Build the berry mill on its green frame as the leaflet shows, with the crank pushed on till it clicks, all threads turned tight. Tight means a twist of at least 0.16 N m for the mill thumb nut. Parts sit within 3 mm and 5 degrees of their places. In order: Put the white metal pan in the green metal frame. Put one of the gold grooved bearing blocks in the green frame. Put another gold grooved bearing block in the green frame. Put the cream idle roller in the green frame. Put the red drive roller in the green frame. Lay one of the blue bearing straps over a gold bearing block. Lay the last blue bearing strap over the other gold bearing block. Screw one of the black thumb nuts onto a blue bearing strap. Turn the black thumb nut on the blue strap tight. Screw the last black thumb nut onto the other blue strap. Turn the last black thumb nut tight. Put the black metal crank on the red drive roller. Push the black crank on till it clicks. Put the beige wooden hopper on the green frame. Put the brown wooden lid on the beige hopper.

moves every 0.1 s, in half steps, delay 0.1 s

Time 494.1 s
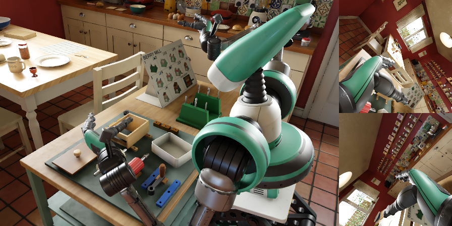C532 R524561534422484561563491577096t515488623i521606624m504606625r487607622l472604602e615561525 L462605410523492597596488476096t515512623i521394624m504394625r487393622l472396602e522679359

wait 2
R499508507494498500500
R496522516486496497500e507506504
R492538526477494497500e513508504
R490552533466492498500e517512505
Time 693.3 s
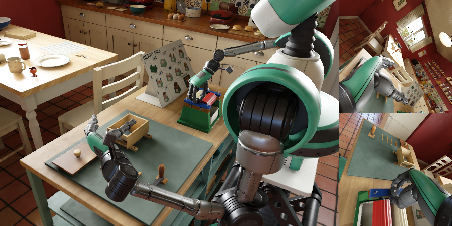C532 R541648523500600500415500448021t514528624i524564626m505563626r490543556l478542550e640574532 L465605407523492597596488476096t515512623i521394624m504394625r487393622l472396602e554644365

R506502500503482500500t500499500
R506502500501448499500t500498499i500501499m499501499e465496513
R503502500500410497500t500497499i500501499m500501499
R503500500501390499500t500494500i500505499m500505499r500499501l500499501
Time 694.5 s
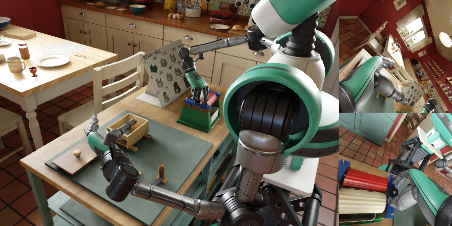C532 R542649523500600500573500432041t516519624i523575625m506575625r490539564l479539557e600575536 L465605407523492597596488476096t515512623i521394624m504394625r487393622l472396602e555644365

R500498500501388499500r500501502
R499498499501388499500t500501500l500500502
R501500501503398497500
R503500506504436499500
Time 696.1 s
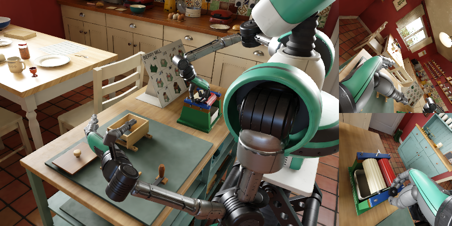C532 R542649524501600501598499522028t515522625i524563626m506567626r490540566l478539560e591571534 L465605407523492597596488476096t515512623i521394624m504394625r487393622l472396602e555644365

R500500500500518500500i500499500m500495500
R500500500501548501500m500494499e504502501
R500500500500580503500m500494499
R500500500500596503500t501505499i499497499m500499499
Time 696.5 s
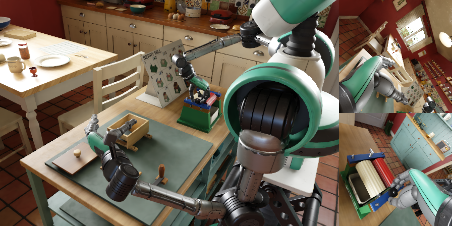C532 R542649524501600502600499497026t514521625i524562626m506562626r490540566l478539560e592571534 L465605407523492597596488476096t515512623i521394624m504394625r487393622l472396602e555644365

R499498501500600503500t502515497i499492498m500494497r500500499l501500499e528508508
R499500501500600503500t502525493i498487496m500490495r500500497l501500497
R499498501500600503500t504530490i497485494m499485493
R501498501500600503500i497485494r500500497l501500497
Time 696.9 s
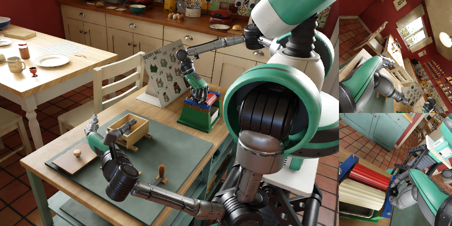C532 R542649523501600502573501432021t513525624i524560626m507562626r490540564l479539558e597574536 L465605407523492597596488476096t515512623i521394624m504394625r487393622l472396602e554644365

R501500501500600503500i497485494m499484492r500500497l501501497
R501498504500600503500m500484493r500500497
R501498504500600503500r500500497l500500498e585496502
R503500506500602503500r500500497l500500498
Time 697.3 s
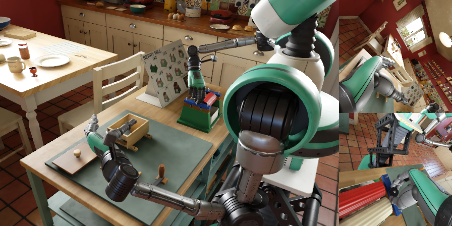C532 R542649523501600501511501401020t513526624i524560625m506562626r491540561l479540555e611575537 L465605407523492597596488476096t515512623i521394624m504394625r487393622l472396602e554644365

R503500506501602504500
R506500506503600503500
R506500506503600503500t506527491i497484494m499482492r499501498l500501498
R507500507501598501500
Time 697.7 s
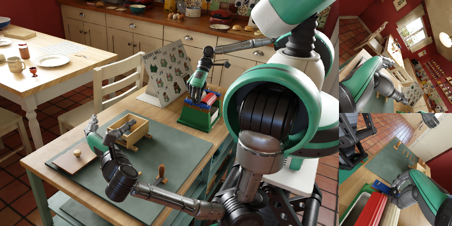C532 R541649523501600501442502418020t513527624i524561626m507563626r491540558l479540553e629575536 L465605407523492597596488476096t515512623i521394624m504394625r487393622l472396602e554644365

R507500507500594503500
R507500504500562503500t506526491i496483493m497481490r500502499l500501499
R509500503501526501500
hold
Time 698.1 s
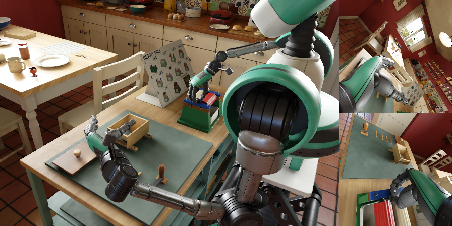C532 R541648523500600500409500459020t515527624i524562626m506563626r490542556l478541551e641574532 L465605407523492597596488476096t515512623i521394624m504394625r487393622l472396602e554644365

R507500504i497481493m501482492r500501499
Rt502520494i498484495m501486494r500501500
R509500503503496500500t500508498i499494498m500495498
Rt499500500i499500500m498500500r500499500
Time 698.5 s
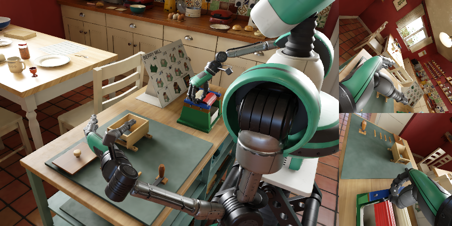C532 R541648523500600500408500460020t517527624i524563626m506563626r490543556l478541551e642574532 L465605407523492597596488476096t515512623i521394624m504394625r487393622l472396602e554644365

R509500503501492499500t499499500i499501500m499501500r500499500
R506500503501486499500t499498500i499500499m499501499
R504502501501456499500t500497500i500500499m500500499
R504502501500422497500t500494500i500503499m500503499r500500501l500500501e446496520
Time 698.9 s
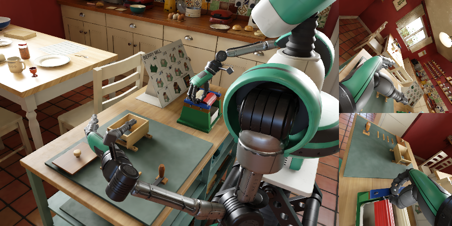C532 R542648523500600501412500453025t516527624i524568626m504567626r490542556l478541551e642574532 L465605407523492597596488476096t515512623i521394624m504394625r487393622l472396602e554644365

R503502500500402497500t499488500i500509499m501509499r500499504l501498503
R501500501501398499500t497485501i500510499m502510499r500499503l500498505
R501500499500398500500t498494501i500505500m503507499r500499506l500499503
R500498497499398499500t499501501m502501500l500500502
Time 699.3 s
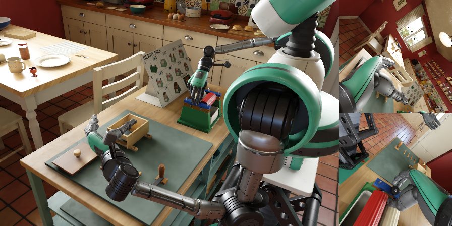C532 R542649524500600501460501408045t515516624i524576625m505576625r490541559l478539554e629574536 L465605407523492597596488476096t515512623i521394624m504394625r487393622l472396602e555644365

R500498497500398497500i500498500r500499504l500501503
R499498499500398497500r500500502e409500501
R497500500500398497500m500499500r500500502
R497502500501398499500t497500499r500500502l500500501
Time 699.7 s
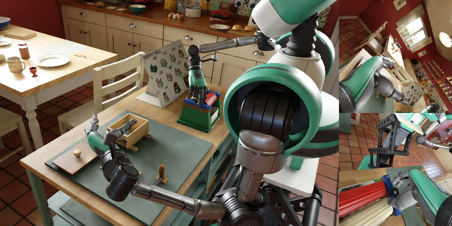C532 R543648524500600501530501405041t518520625i524575625m506576625r490540564l478540557e611575537 L465605407523492597596488476096t515512623i521394624m504394625r487393622l472396602e555644365

R497504500501398499500l501499502e432496489
R499502501500398497500t496498500
R499498501501398496500t499499500
R500500500503398497500e466488492
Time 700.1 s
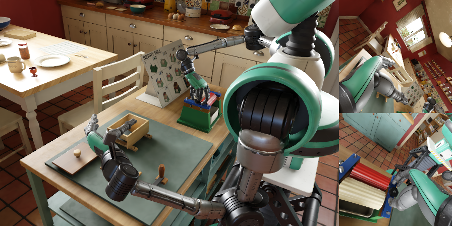C532 R542648524500600500586500449041t514519624i524575625m506575625r490540566l479539559e597574535 L465605407523492597596488476096t515512623i521394624m504394625r487393622l472396602e555644365

R500498500501398499500t501500500
R500498500501404499500
R501500504501436499500
R503502506501472499500
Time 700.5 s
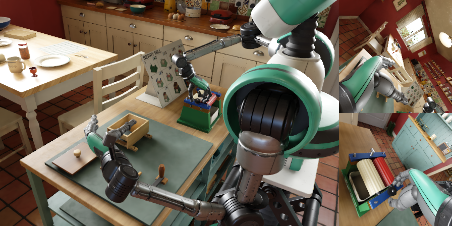C532 R542648523500600501599500515040t515519624i523573625m506575625r490540566l479539560e592572534 L465605406523492597596488476096t515512623i521394624m504394625r487393622l472396602e554644365

Ri501503501
hold
Rt500502500i501500501m500498500
Rt500505500i500496500m500495500
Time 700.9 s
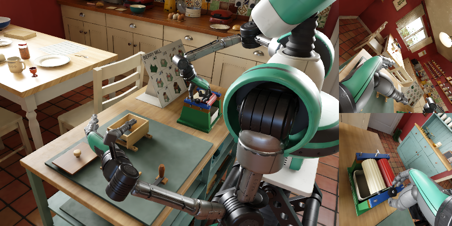C532 R542648524501600501598499521040t515519624i524573625m506575625r490540566l479539560e592572534 L465605407523492597596488476096t515512623i521394624m504394625r487393622l472396602e554644365

Ri500495500m500495500
R500504503499504501500t500504500i500494500m500495500
Rt500499500i500495500m500495500
R500500500500504500500i500495500m500495500
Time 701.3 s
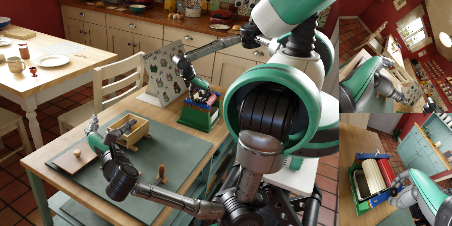C532 R542648524501600501598499519031t515522624i524567625m506569625r490540566l479539560e592572534 L465605407523492597596488476096t515512623i521394624m504394625r487393622l472396602e554644365

R501500499501506501500i500495500m500495500
R500498500501508501500i500495500m500495500
R500500500500516500500i500495500m500495500e496496499
R500500500500548500500i500499500m500495500
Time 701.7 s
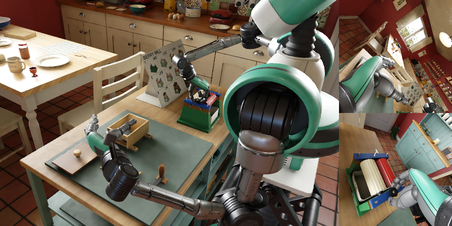C532 R542648524501600501599499514026t515521624i524562626m506563625r490540566l479539560e592572534 L465605407523492597596488476096t515512623i521394624m504394625r487393622l472396602e554644365

R499500499500582503500t501505499i499497499m500498499
R499500499500602503500t502516497i498493497m499494497r500500498l500500498e520512505
R500500500500606503500t502525493i498487495m499489494r500500497
R500498500500608503500t503528492i498485495m499487494l501500497
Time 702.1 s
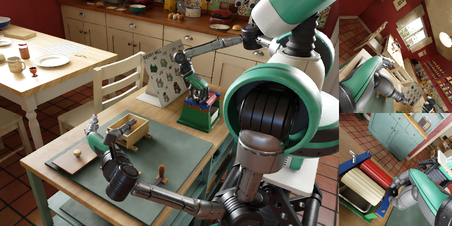C532 R542649524501600502586500449022t514524624i524560625m506562625r490540564l479539558e596574535 L465605407523492597596488476096t515512623i521394624m504394625r487393622l472396602e555644365

R501498501500608503500i497484494m500485493r500500497e558506512
R500498503500608503500r500500497l501500498
R501500504500606503500t505527491l500500498
R501500504500606503500r500500497l500500498e589496503
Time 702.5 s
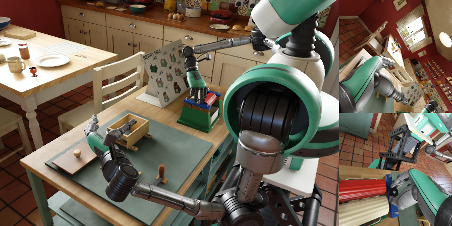C532 R542649523501600501526501403021t513525624i524560625m507562625r491540561l479540555e609576537 L465605407523492597596488476096t515512623i521394624m504394625r487393622l472396602e554644365

R503500506500608503500
R504500507501608504500r499500497l500501498
R504500507503608503500
R504500507503608503500
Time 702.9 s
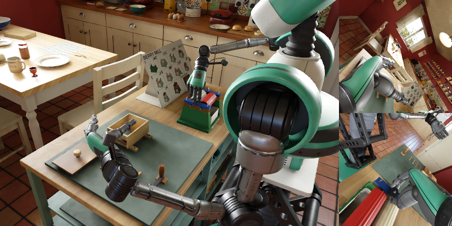C532 R542648523501600501460501409021t513526624i524560626m507563626r490540558l479540553e623575537 L465605407523492597596488476096t515512623i521394624m504394625r487393622l472396602e554644365

R506500508501604504500t506525492i497483494m498483492r500501499l500501498
R507500507500568503500
R506500506501528501500
Rt504523492i495481493r500501499
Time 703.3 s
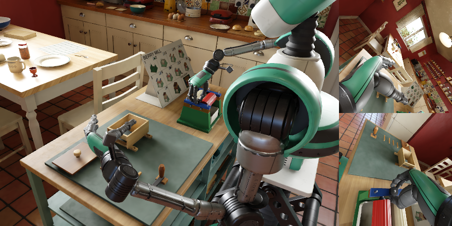C532 R541648523500600500415500447020t515527624i525562626m506564626r490541557l478541551e639574533 L465605407523492597596488476096t515512623i521394624m504394625r487393622l472396602e554644365

R507500504
Rt503519494i496484494m500486494
Rt501507498i500493498m500494498
R509500506501496499500t500499500i501500500m500501500r500499501
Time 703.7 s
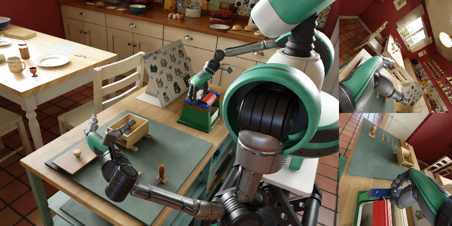C532 R541648523500600500415500448021t516527624i524562626m505564626r490541556l478541551e640574532 L465605407523492597596488476096t515512623i521394624m504394625r487393622l472396602e555644365

R507502504501492499500i501501500m500501500
R506502503503484500500t500497500i500500499m500501499
R504502501501452499500t500497500i500500499m500500499
R504502501501414499500t499493500i500503499m500503499r500500501l500500501e435498521
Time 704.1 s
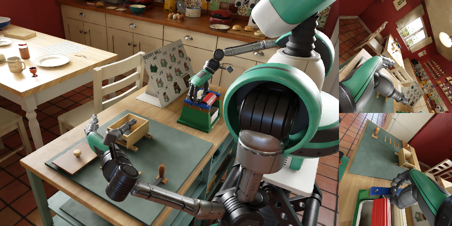C532 R542648524500600501419501441026t516526624i526567627m505568626r490540557l478541551e639574533 L465605407523492597596488476096t515512623i521394624m504394625r487393622l472396602e555644365

R503502500500392497500t499490501i499510499m501508499r500500503l500500503
R500500500501386499500t499494501i499511499m501508499r500499504l500499503
R500498497500386497500t500498500i498506499m501506499r500500506l501498505
R500498497500388497500t500501500i499500500m500501500l501498504
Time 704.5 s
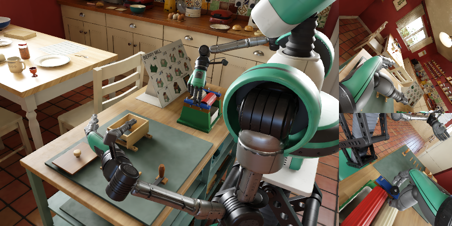C532 R542649524500600501481501402044t515518624i525576625m506576625r490540561l478541554e623574537 L465605407523492597596488476096t515512623i521394624m504394625r487393622l472396602e554644365

R500500497500388497500m500498500r500501503l500500503e404500498
R499500499500388497500r500500502l500500502
R497502500500386497500r500500502l500500502
R499504499500386497500e433494488
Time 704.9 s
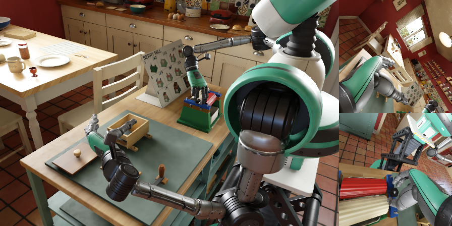C532 R542648524500600501557501418040t516520624i524575626m506575625r490540565l478540558e605575537 L465605407523492597596488476096t515512623i521394624m504394625r487393622l472396602e555644365

R499504499501388496500
R500500500503388497500
R501500499501388499500e473486493
R501498501501396499500
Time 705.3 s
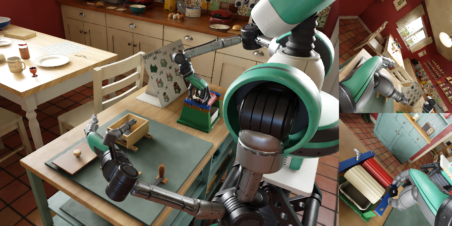C532 R542649523500600500599500484040t515519624i522574625m506575625r490540566l479539559e593574535 L465605407523492597596488476096t515512623i521394624m504394625r487393622l472396602e555644365

R501500507501432499500e500500500
R500502506501472499500
hold
Ri501502500
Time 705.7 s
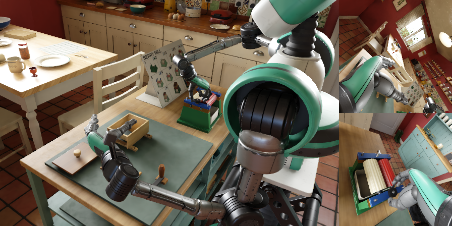C532 R542648524501600501597499524040t515519624i524573625m506575625r490540566l479539559e592572534 L465605407523492597596488476096t515512623i521394624m504394625r487393622l472396602e554644365

hold
R501502499i500502500
Rt500502500i500499500m500498500
Rt500505500i500496500m500495500
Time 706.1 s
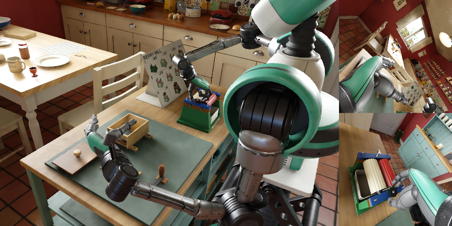C532 R542648524501600501597499523040t515519624i524574625m506575625r490540566l479539559e592573534 L465605407523492597596488476096t515512623i521394624m504394625r487393622l472396602e554644365

Ri500496500e500492500
R500502500499502501500t500504500i499496500m500495500
Rt500499500i499496500m500495500e496486499
R500500500500504500500i500496500m500495500
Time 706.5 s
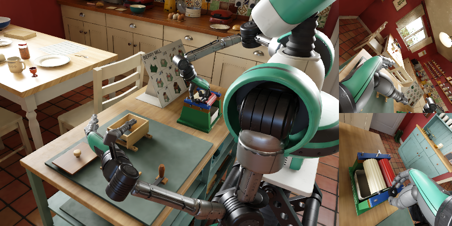C532 R542648524501600501597499523032t515523625i524570625m506569625r490540566l479539559e592572534 L465605407523492597596488476096t515512623i521394624m504394625r487393622l472396602e555644365

R500500500500506500500i500496500m500495500
R500500500500510500500i500496500m500495500
R500500500501516501500i500496500m500495500
R500500500501542501500i500496500m500495500
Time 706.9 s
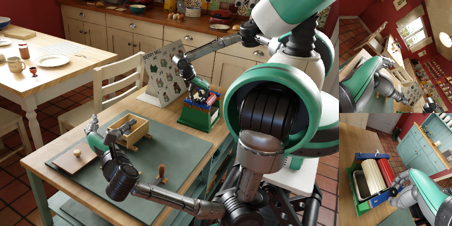C532 R542648524501600501598499517028t515521624i524565625m506563625r490540566l479539559e591570534 L465605407523492597596488476096t515512623i521394624m504394625r487393622l472396602e555644365

R500500500500572503500i500496500m501500500
R500500500500590503500i500496500m500500499e517512505
R499500501500594503500i500496500m500500499
R499500501499596501500t500507499i499499499m499495498e534506508
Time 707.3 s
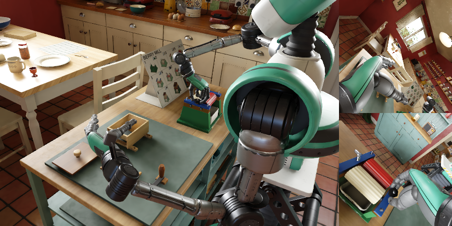C532 R542649524501600502594500466026t515521624i524561625m507563626r490540566l479539559e593573534 L465605407523492597596488476096t515512623i521394624m504394625r487393622l472396602e555644365

R500498500499596501500t501518496i498494497m499490496r500500498l500500498
R500498500500594503500t502527492i498490496m499485494r500500497
R499498501500590503500t503527492i498488496m499483493l501500497
R499498501500560503500t503525492i498487496m499482493r500500497
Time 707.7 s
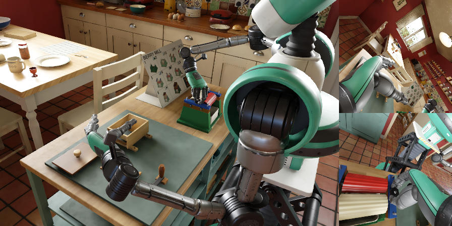C532 R542649524501600501552501414020t515527624i524560624m506564626r490540564l478539558e602574536 L465605407523492597596488476096t515512623i521394624m504394625r487393622l472396602e554644365

Rm499481492r500500497l501501498
R497498500500504500500l500501498
Rr500500497l500500498
Rl500500498
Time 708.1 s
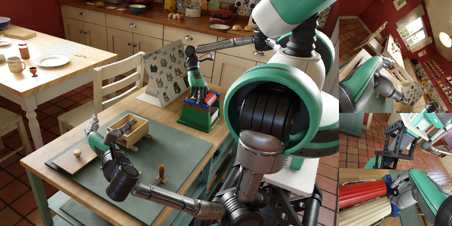C532 R543648524501600501534500406019t515527624i524559625m504563626r491540561l479540555e607575537 L465605407523492597596488476096t515512623i521394624m504394625r487393622l472396602e554644365

R499500501501502501500r500500497l500501498
R499500501501528501500
R497500503501558501500
R497500503503576503500t502525491r499501499l500501498
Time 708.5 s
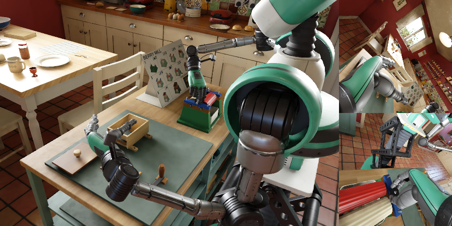C532 R542648523501600501521500402019t515527624i524559625m504564626r491540558l479541553e609575537 L465605407523492597596488476096t515512623i521394624m504394625r487393622l472396602e554644365

R499500504503580503500
R497500506501580504500
R497500506501578504500t505524492m501480491r500501499e571490491
R496500507501554501500
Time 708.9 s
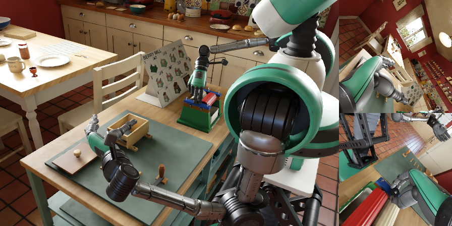C532 R543648523501600500459501409019t510528624i524558625m506565627r490541557l478542551e627575536 L465605407523492597596488476096t515512623i521394624m504394625r487393622l472396602e554644365

Rt509524492i498490496m500478490r500502499
hold
hold
R497500509503530503500t510524492
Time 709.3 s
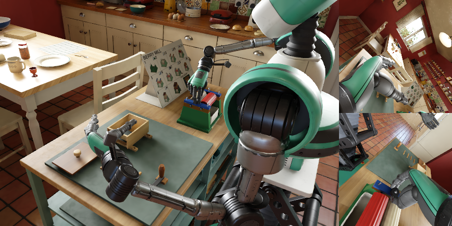C532 R542648523501600500451501413019t510528624i525559625m510565627r490543556l478542551e629574536 L465605407523492597596488476096t515512623i521394624m504394625r487393622l472396602e554644365

R500500508503558503500
R500500508504572501500t511524491i497489495
R497500511504570501500t508523492m494477489
R496500516503546503500t503518494m494475488
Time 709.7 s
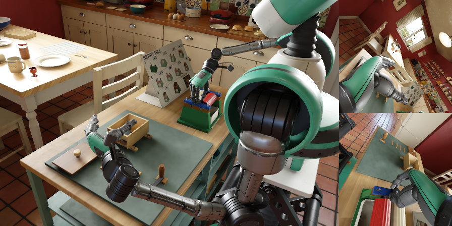C532 R543648522501600500422501438012t520534622i523556624m511566627r490543556l478542551e636574534 L465605406523491597596488476096t515512623i521394624m504394625r487393622l472396602e554644365

Rt496514495m495481492
R497502520504504501500t495512495i499495498
hold
Rt497515494i499493498m499477491
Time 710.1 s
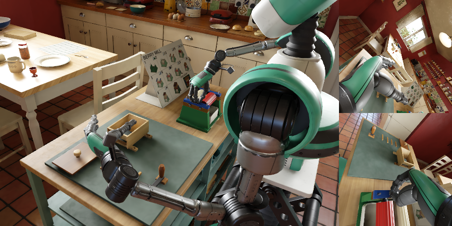C532 R542648522500600500414500449005t521539621i523552622m506566627r490543556l478542551e640574532 L465605406523492597596488476096t515512623i521394624m504394625r487393622l472396602e554644365

Rt498511496i499495499m500482494
R503502511503498500500t499504499i500498499m499494498
R503502511501496499500t500499500i500501499m499500499
R503504511501494499500t499499500i500502499m499501499
